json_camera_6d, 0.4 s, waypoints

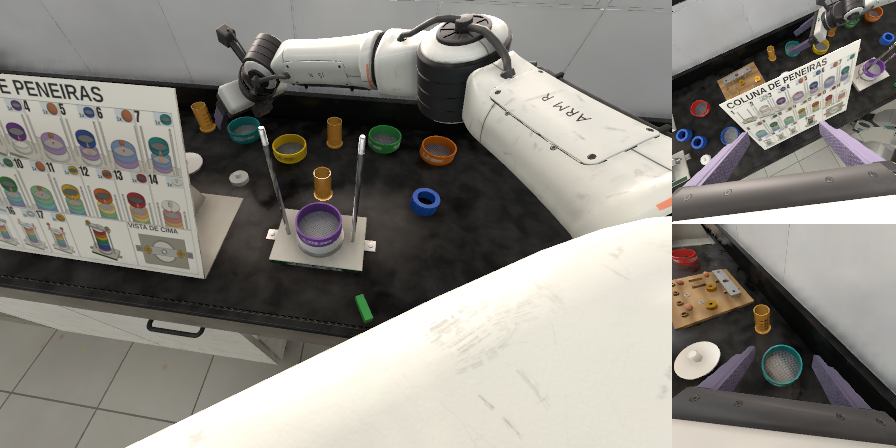R -236 -272 657, -48 -3 88, 74 -55 39, 105. L -527 -137 227, 19 23 95, 89 36 -26, 128. Base. Head -24 54. Camera 1339, 0 -58 -81
{"right": {"position": [-0.236, -0.272, 0.657], "rotation": [-0.470, -0.836, -0.285, 0.742, -0.549, 0.386], "gripper": 0.105}, "left": {"position": [-0.527, -0.137, 0.227], "rotation": [0.409, -0.902, 0.138, 0.893, 0.364, -0.264], "gripper": 0.128}, "base": [0.000, 0.000, 0.000], "head": [-0.421, 0.949]}

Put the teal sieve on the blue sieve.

{"right": {"position": [-0.236, -0.249, 0.689], "rotation": [-0.465, -0.838, -0.287, 0.742, -0.545, 0.389], "gripper": 0.101}, "left": {"position": [-0.527, -0.137, 0.227], "rotation": [0.409, -0.902, 0.138, 0.893, 0.364, -0.264], "gripper": 0.128}, "base": [0.000, 0.000, 0.000], "head": [-0.421, 0.949]}
